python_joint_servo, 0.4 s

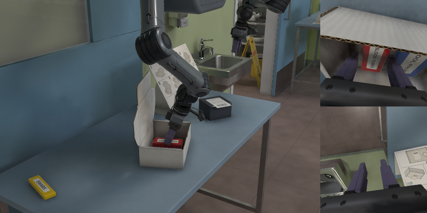R joints -67 9 68 124 -80 -22 43, 3 -519 1083, 19 0 -98, 0 100 0, 32. L joints -38 47 -76 104 64 -34 55, -34 268 889, 34 13 -93, -36 93 0, 64. Torso joints 675. Base. Camera -749 1450 1574, 50 -78 -37, -85 -53 -2
right.servo_j([-1.165, 0.149, 1.188, 2.165, -1.400, -0.376, 0.755])
right.gripper.move(0.032)
left.servo_j([-0.655, 0.826, -1.334, 1.822, 1.112, -0.600, 0.968])
left.gripper.move(0.064)
torso.move(0.675)
base.move(0.000, 0.000, 0.000)

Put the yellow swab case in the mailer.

right.servo_j([-1.164, 0.147, 1.186, 2.166, -1.399, -0.378, 0.754])
left.servo_j([-0.814, 0.984, -1.323, 2.121, 1.284, -0.553, 0.776])
left.gripper.move(0.070)
